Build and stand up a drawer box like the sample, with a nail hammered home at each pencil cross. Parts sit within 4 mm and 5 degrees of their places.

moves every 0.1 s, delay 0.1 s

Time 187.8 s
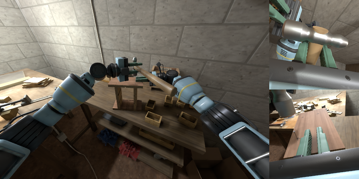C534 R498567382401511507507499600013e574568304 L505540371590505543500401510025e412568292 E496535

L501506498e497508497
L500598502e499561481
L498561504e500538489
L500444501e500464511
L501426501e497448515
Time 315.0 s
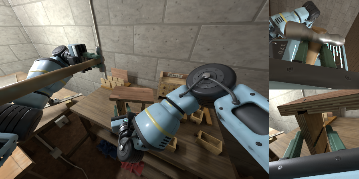C534 R478585341473500596596501527050e547533305 L462529341591500458501400502025e409556293 E496535

R501499502
R503500500
hold
R503500499
hold
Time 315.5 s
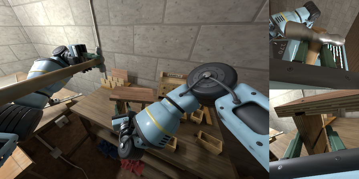C534 R479585342473500596596501527050e548532305 L462529341591500458501400502025e409556293 E496535

hold
R501500500
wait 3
R497499500
R494499502
R492496509
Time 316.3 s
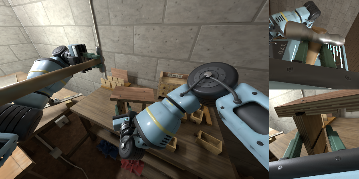C534 R478584342473500596596501527050e547532305 L462529341591500458501400502025e409556293 E496535

R492492516
R495486513
R498483505
R500485500
R500490499
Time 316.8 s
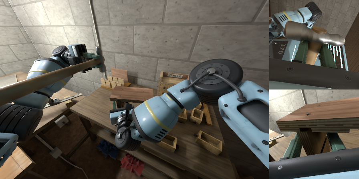C534 R475578347473500596596501527050e548528304 L462529341591500458501400502025e409556293 E496535

R500494499
R500496500
R500496500
R500495500
L500499499
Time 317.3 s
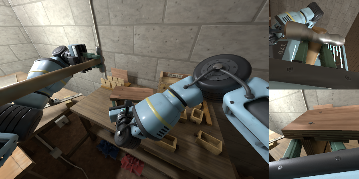C534 R475576347473500596596501527050e549527304 L462529341591500458501400502025e409556293 E496535

hold
hold
hold
R501504496 L499499501499496500500
R503508490 L497500502499492500500
